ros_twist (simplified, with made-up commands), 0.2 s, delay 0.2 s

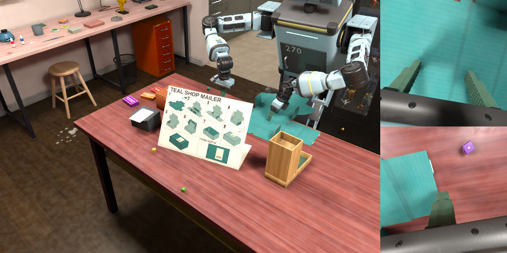R 439 -294 53, 1 -3 -100, 1 -100 3, 0. L 393 4 17, 0 -30 -95, -100 -1 0, 78. Base. Camera 1798 626 1006, -62 -53 -58, -64 77 -3

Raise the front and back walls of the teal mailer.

right_twist: {linear: {x: 0.000, y: -0.004, z: -0.019}, angular: {x: 0.00, y: 0.00, z: 0.00}}
right_gripper: {position: 0.000}
left_twist: {linear: {x: 0.000, y: 0.000, z: 0.000}, angular: {x: 0.00, y: 0.00, z: 0.00}}
left_gripper: {position: 0.078}
cmd_vel: {linear: {x: 0.000, y: 0.000}, angular: {z: 0.00}}
